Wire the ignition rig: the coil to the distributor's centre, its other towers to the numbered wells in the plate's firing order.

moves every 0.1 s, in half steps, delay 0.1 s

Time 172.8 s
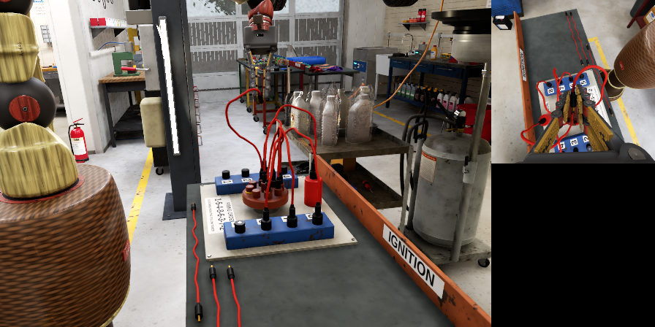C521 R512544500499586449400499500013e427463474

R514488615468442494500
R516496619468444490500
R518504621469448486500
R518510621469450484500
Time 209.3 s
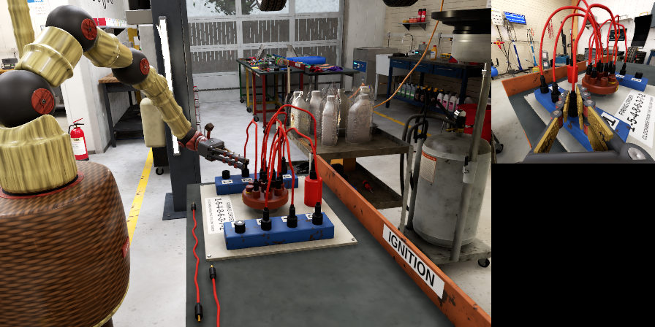C521 R495616559579519442441496419014e414527531

R486488505
R473480511502500500500e488502505
R452470506
R435464485504502504500
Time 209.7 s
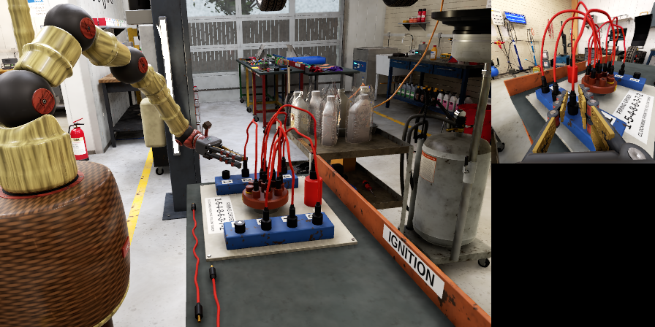C521 R492614561579519442441496419023e413526531

R441470439507506512500
R459480394515510521503
R479492365521516527500
R487496359526520533500
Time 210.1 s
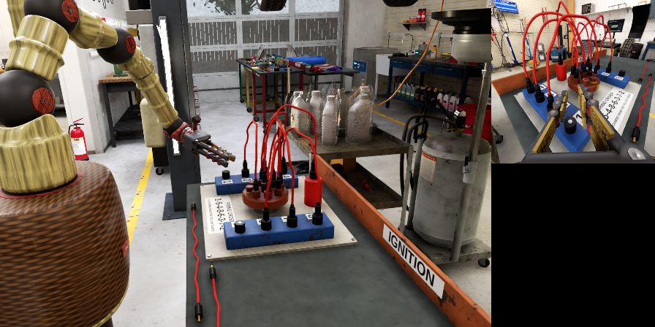C521 R482610544573533441438496422023e408505521

R493500359530524536500
R493500359534526536500
R493502357536526534500
R495500360540526532500
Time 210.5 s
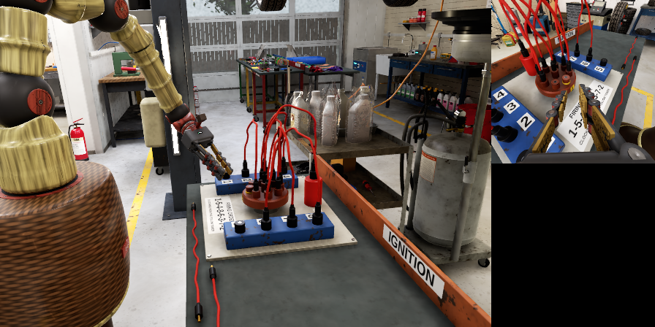C521 R481610516553562442428497431026e413484500

R497500360543528530500
R497498362543528528500
R497500364543528526500
R497500366543528524500
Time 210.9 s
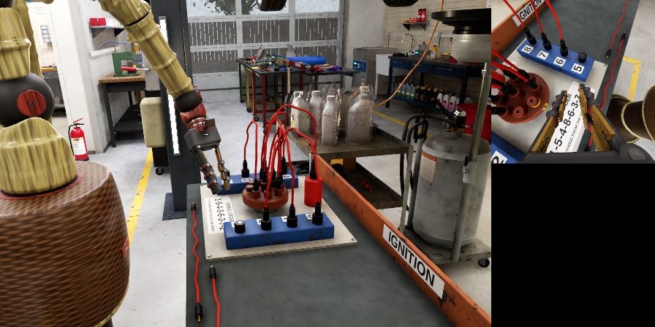C521 R480611489528586457416500445026e414468475

R498500368541528520500
R498500370539526518500
R496502372537526516500
R496502372533526512500
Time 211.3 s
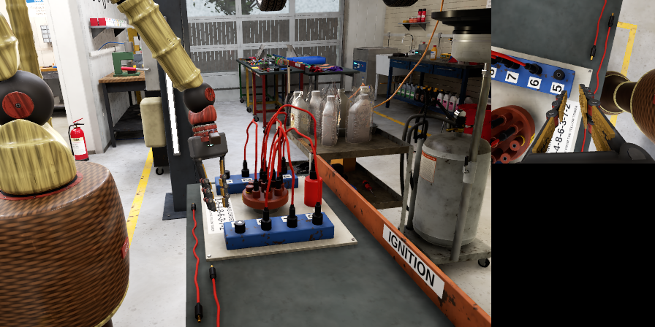C521 R480612466512597477409502460026e415460460

R496504370532526510500
R495508366530526509500
R494518370524524509500
R492534387514516507500
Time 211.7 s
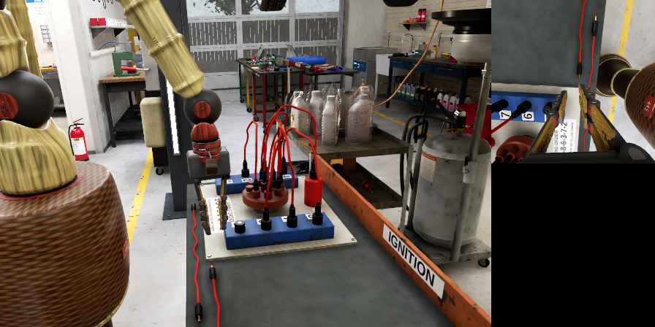C521 R480613440502600499403502478026e421456444

R490544419506508504500
R490544459502502502500
R495534488502502502500
hold
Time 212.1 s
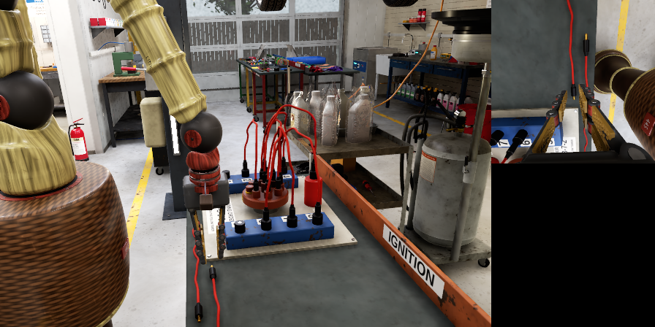C521 R479622426499600505401500484026e428461433

hold
R498496502
hold
R498498500
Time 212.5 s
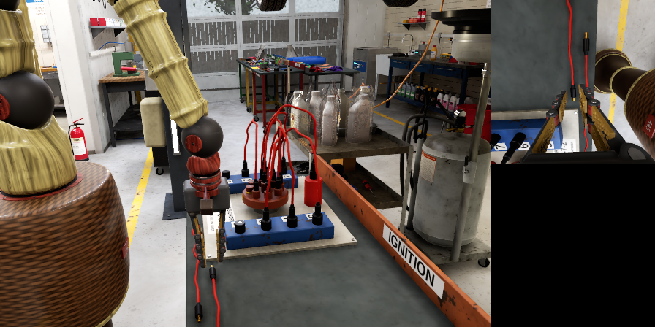C521 R479623426499600505401500484026e430462433

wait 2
R498500502
hold
R498498502
hold
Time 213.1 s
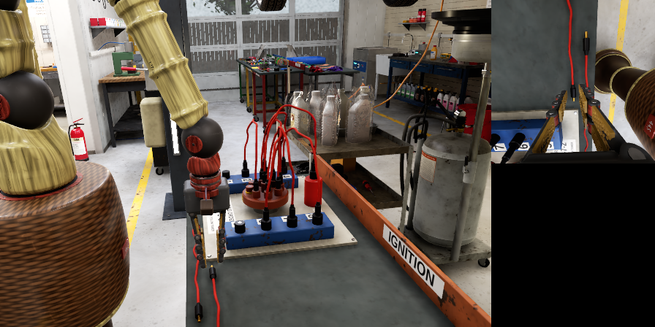C521 R479624426499600505401500484026e430462433

hold
R496520502
R496544504
R496554506
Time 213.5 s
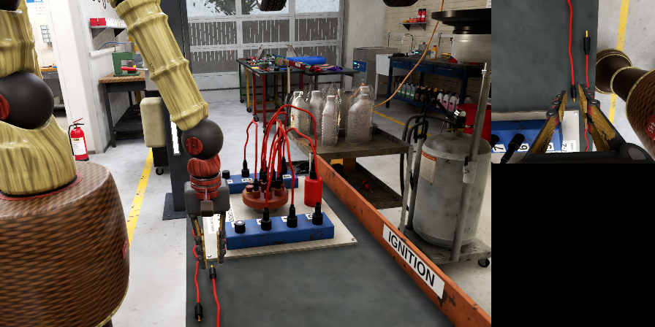C521 R479626427499600505401500484026e431463433

R500546504
R498534502
R496526500
R496512500
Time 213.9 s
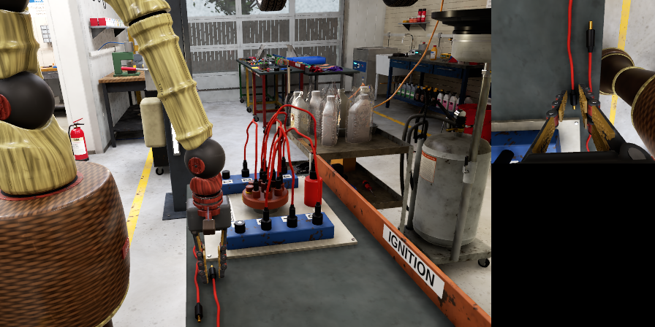C521 R479635427499600505401499484026e437470432

hold
hold
R498500500500498500474
hold
hold
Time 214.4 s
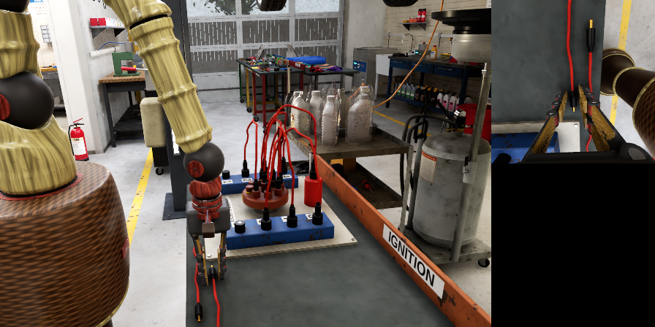C521 R478636427499600505401500484026e438471432

hold
R500498500
hold
hold
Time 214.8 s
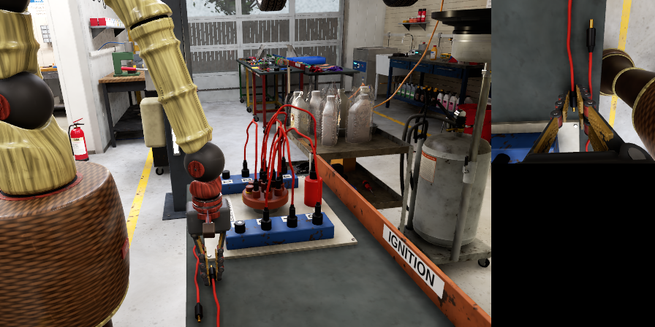C521 R478637427499600505401499483015e438472432

hold
hold
hold
hold
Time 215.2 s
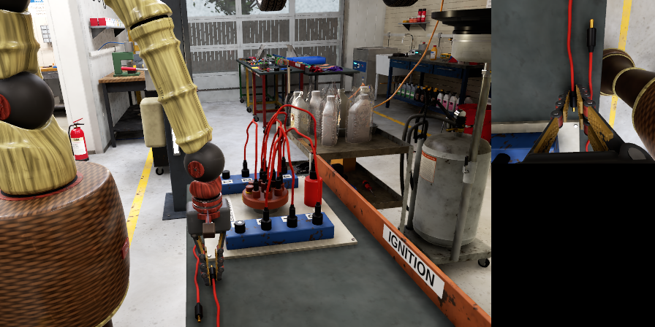C521 R478637427499600505401500483014e438471432

hold
R498482500
R498464500498500498500
R500436506496496496500
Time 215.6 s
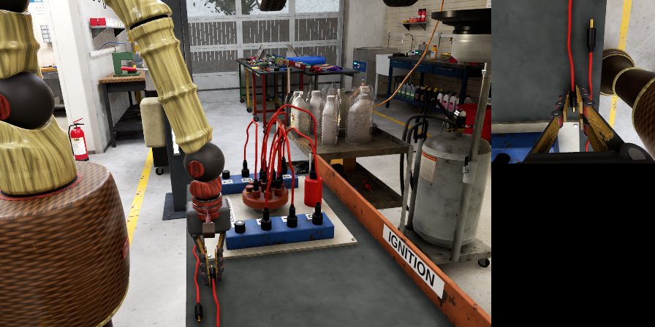C521 R479635427499600505401500483014e436469432

R497420516490490494500
R496420542480476491500
R495434566468462490500
R500450586460456490500e448478580
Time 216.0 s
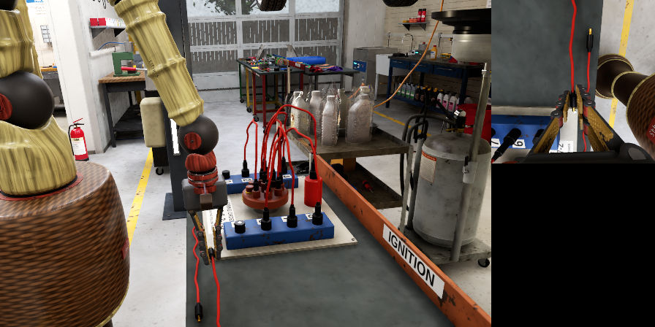C521 R478622431504600498403503476014e427460438

R507460594459454488500
R511468593459456484500
R514470589461458480500
R512472583463460476500
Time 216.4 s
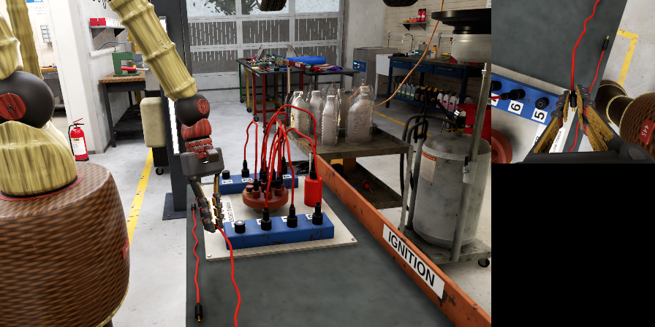C521 R480613451519593470417499444014e412461456

R510474581465462474500
R510476579467464472500
R512476579470464468500e487530551
R512476579472464467500e499526558
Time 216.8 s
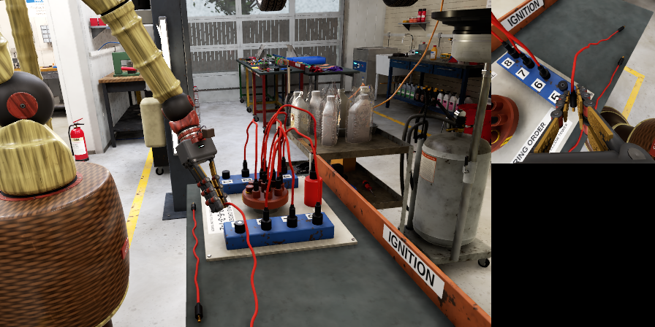C521 R482609466541581457432496427013e407466462

R512478577474464467500e505526564
R512478577476466465500e507530568
R512478577480466465500e505534568
R510478579484466463500e505536568
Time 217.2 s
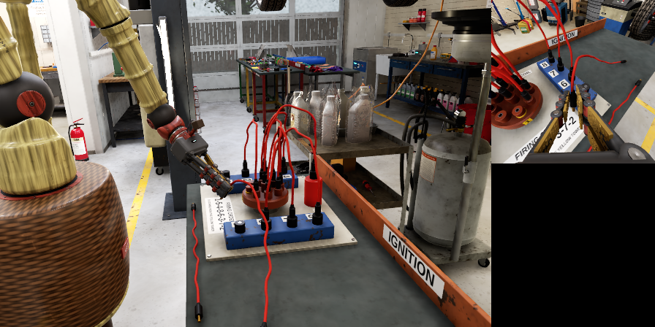C521 R485604484571556458453494412013e407472478

R512478579486464463500e505542566
R512478581488464463500
R514482583492464464500e507552556
R516484581498464462500e517556559
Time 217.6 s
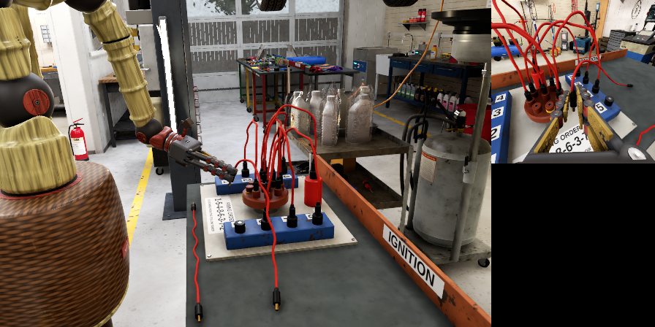C521 R488601501591533474474495404013e407481490

R522492579502464462500e529562561
R535510566504470468500
R550526548501478476500
R553528525501486484500
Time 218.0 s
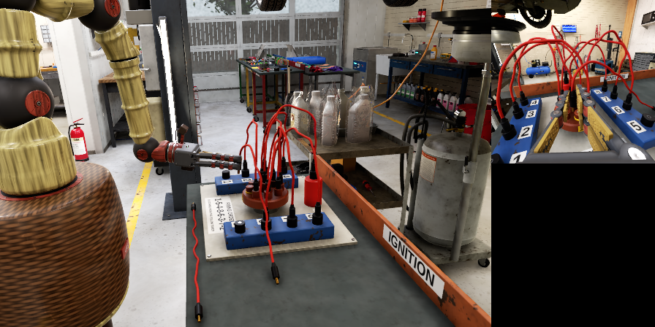C521 R492600516599513493493499400013e411490498

R542524506498492492500
R522514493
hold
hold
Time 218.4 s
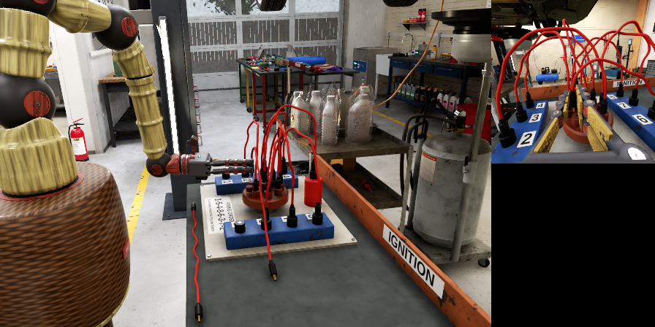C521 R500606520600505500500499400013e418500500

hold
hold
hold
hold
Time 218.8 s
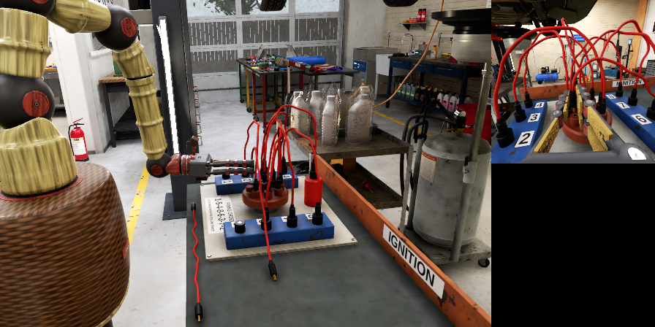C521 R500606520600505500500499400013e418500500

R500496496
hold
R498496496
R498496496
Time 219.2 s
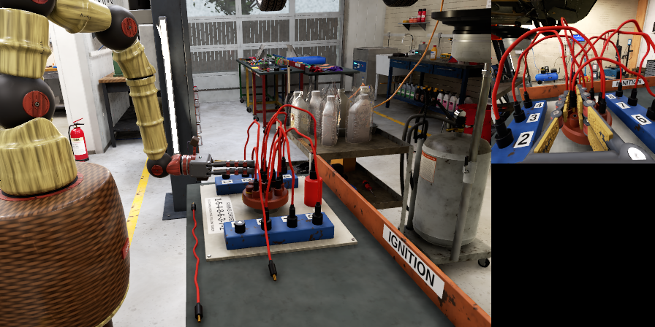C521 R501606519600505500500499400013e418500500

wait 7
R496504496498500500500
R494510496498500498500
R494512496498500498500
R498510498
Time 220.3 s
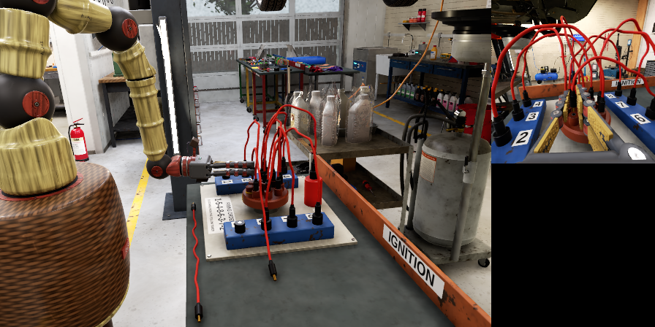C521 R500608519600504500500498400013e419503500

R498510498
R498508498
R498504498
hold
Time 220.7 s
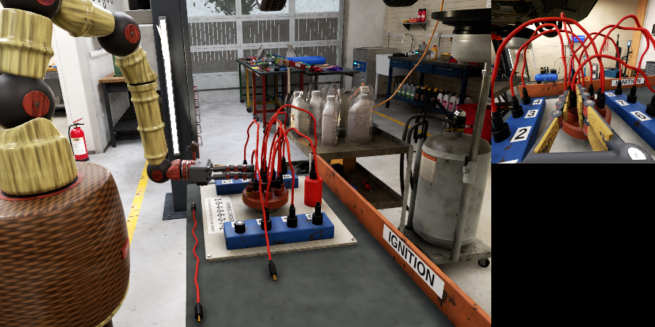C521 R500610519600504500500498400013e419505501

hold
R498508496500500504500
R496514492498500506500
R496520492498500506500
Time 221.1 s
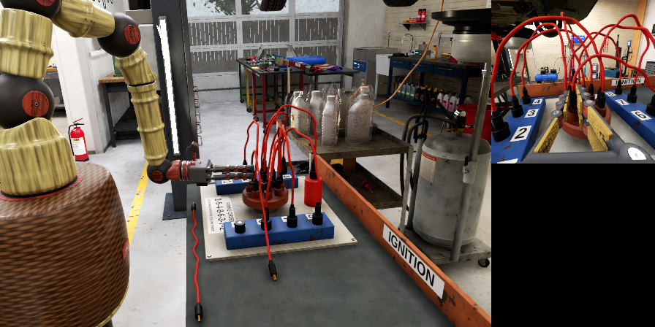C521 R500610519600505500500498400013e420505501

R496522490498500506500
R495526488498500508500
R495530488498500510500
R495532488
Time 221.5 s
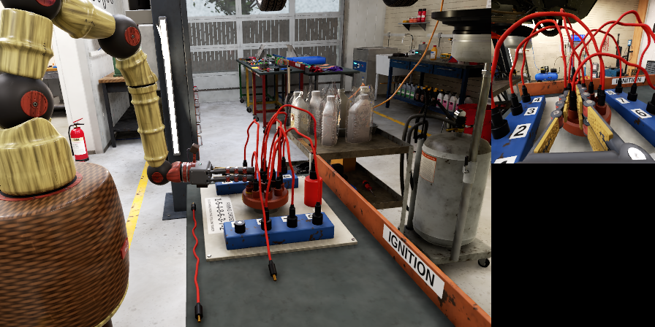C521 R500611519600505500500498400013e420506502

R495528486496502510500
R495530486
R495528486
R494516490498500506500
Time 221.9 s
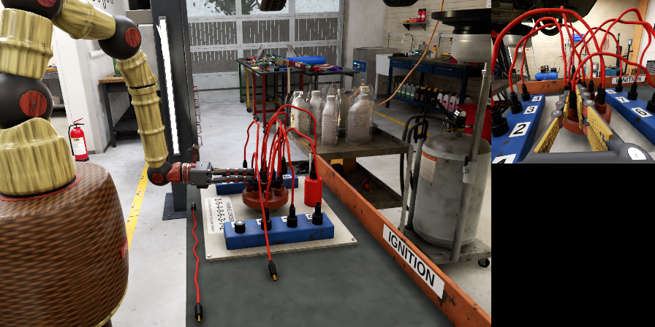C521 R500612519600505500500497400013e420507502

R496504494500500502500
R496498496502502500500
R498492498502502498500
hold
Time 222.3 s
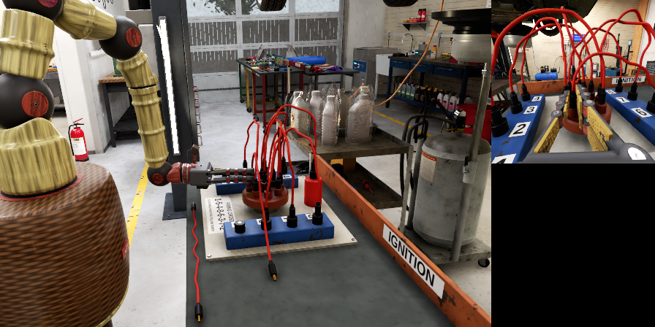C521 R500612519600505500500497400013e420507502

hold
R498494498500500498510
R498496498
hold
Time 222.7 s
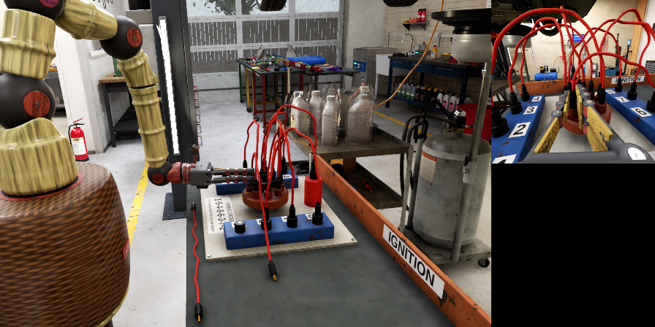C521 R500612519600505499499497400013e420507502

R496494498
R484490497
R470482497502500502500
R452470492508504504500
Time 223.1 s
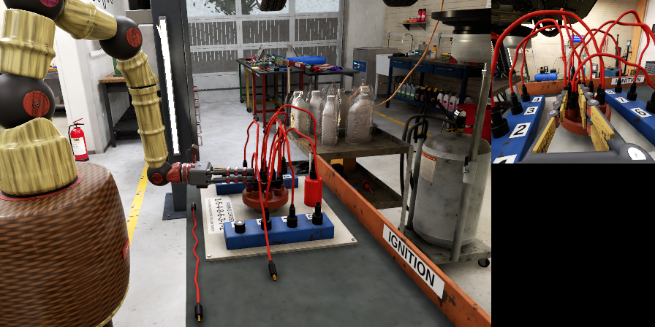C521 R500612519600504499499498400023e419506502

R443462485518512507500
R453466478532526510500
R473476473544540510503
R490484463550548510500
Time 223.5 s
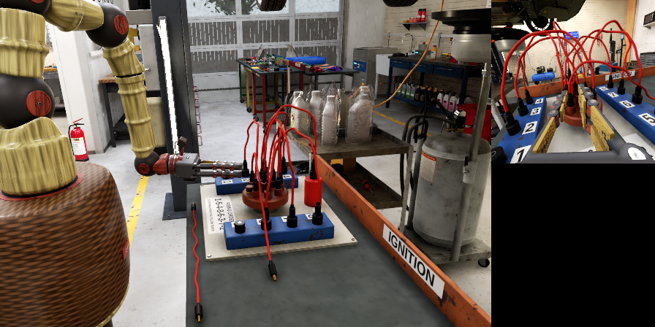C521 R490606516599509492491508401023e411497502

R496488454548552508500
R499486444546552506500
R499486442546554504500
R501486440544554502500
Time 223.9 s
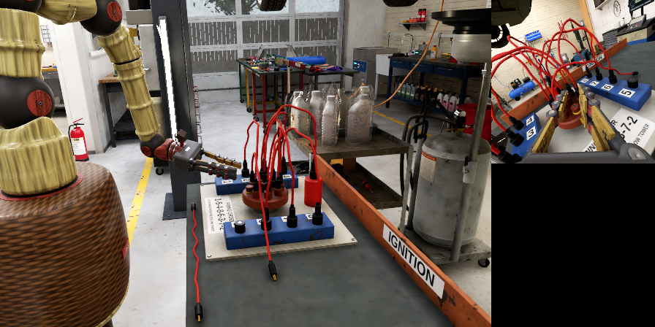C521 R489604508591522465459537417026e409490500

R501488442544556502500
R503488442544556500500
R503488442544556500500
R503488442542558498500
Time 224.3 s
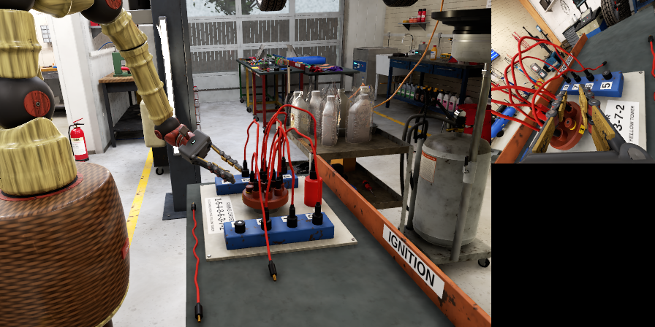C521 R489602497573537443433557452026e413483494

R503488444540558498500
R503488446540560496500
R503490446540560494500
R505490444538560492500
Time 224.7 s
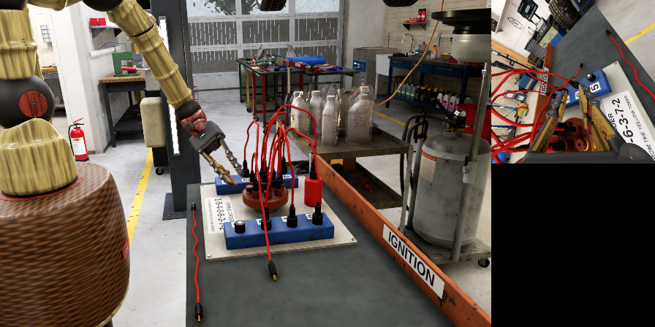C521 R490600486548555432424565499026e417476486

R505490444536560492500
R505490444536562492500
R505490446537564490500
R507492446535566490500
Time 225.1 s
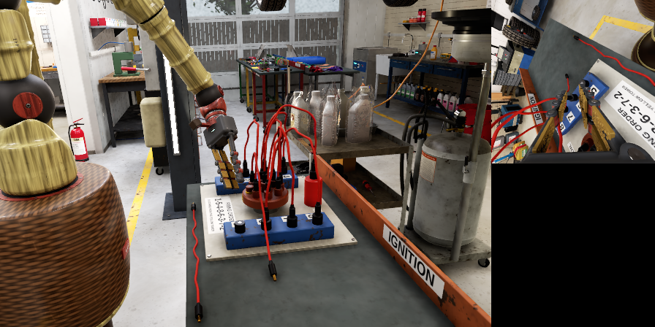C521 R492599475523571434438563546026e421471477

R507494446533566488500
R509496446533566488500
R511496446533568488500
R513498445531570487500
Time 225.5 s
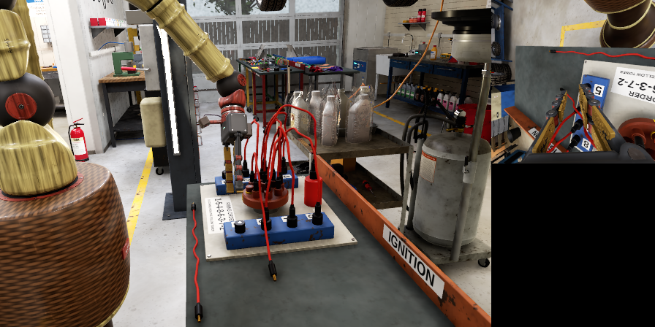C521 R494598465501585447473551581026e425467466

R513502443529570487500
R517504443529572487500
R521506443529574487500
R523514439527574489500
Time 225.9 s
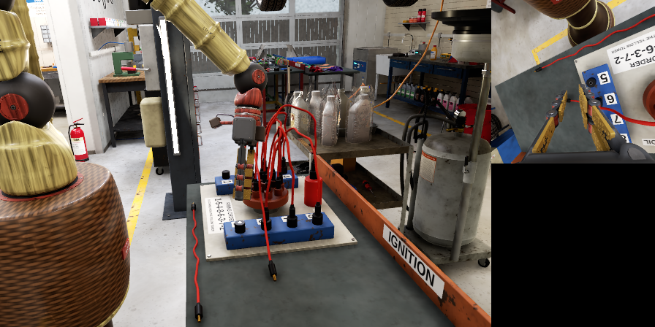C521 R497599454487594470520533592026e428465455

R527522437525574489500
R533528440525576489500
R539534442525578489500
R539538446524578491500
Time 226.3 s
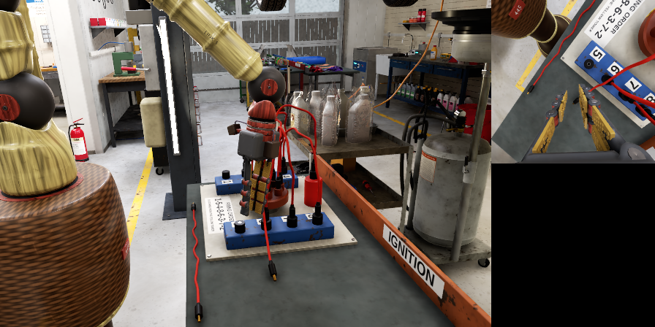C521 R504604441485599498572512568026e434469441

R537538450522576493500
R534544454520566495500
R530552457516554497500
R521552473510532498500
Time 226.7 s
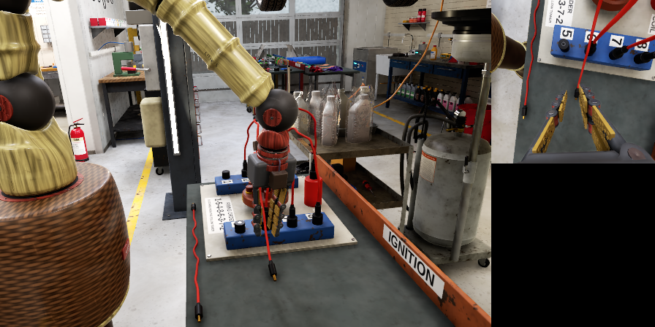C521 R511612432492598517595502531026e439473433

R508540490504514498500
R500520502
hold
R494498504
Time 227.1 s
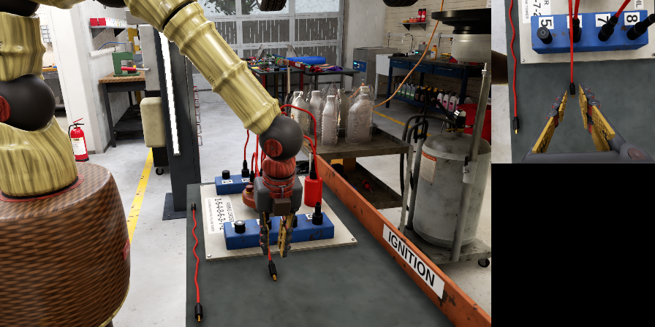C521 R514621428496597523599500516026e443479429

R496498502
hold
hold
hold
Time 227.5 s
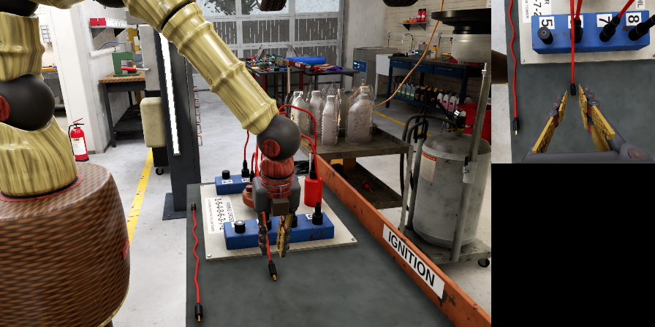C521 R514621428496597523599500516026e443479429

R498496504
hold
hold
hold
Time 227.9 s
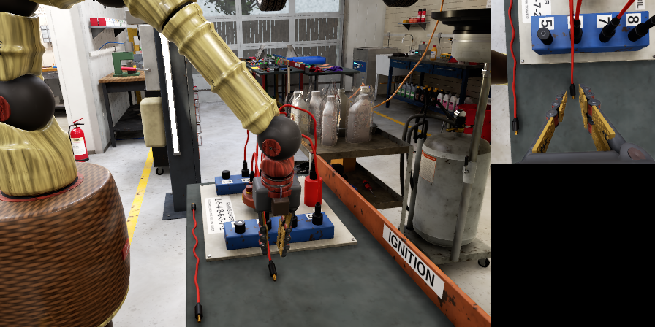C521 R514621429496597523599500516026e443479429

R494520506502500500500
R491544512504498500500
R491556514504498502500
R497544512502498500500
